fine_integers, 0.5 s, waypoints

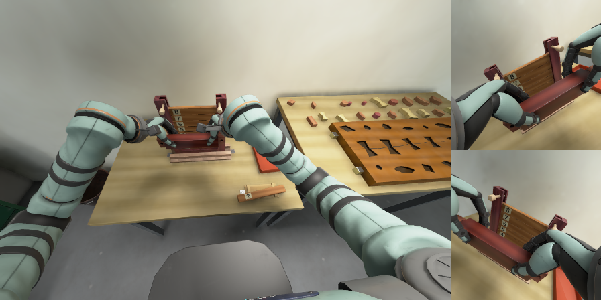R 466 1 986, 1 39 -92, 100 -3 0, 24, tips 14 20 107, 19 56 107, 3 57 108. L 469 112 986, -1 -40 -92, -100 3 0, 24, tips 14 -21 107, 19 -57 107, 2 -57 108. Base. Camera 148 -8 1344, 59 -8 -80, -11 -99 2
46643,135,98640,-20286,-19750,-4140,2386,1357,2012,10673,1855,5648,10690,259,5667,10785,46855,11248,98627,19668,-20225,4095,2370,1364,-2110,10667,1909,-5733,10718,230,-5746,10773,0,0,0

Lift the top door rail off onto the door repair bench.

47129,104,82375,-20285,-19761,-4103,876,1534,4662,9935,1758,4223,10290,342,4390,10327,47389,11215,82307,19699,-20242,4055,879,1541,-5088,9714,1798,-4354,10344,339,-4268,10231,-1,1,1
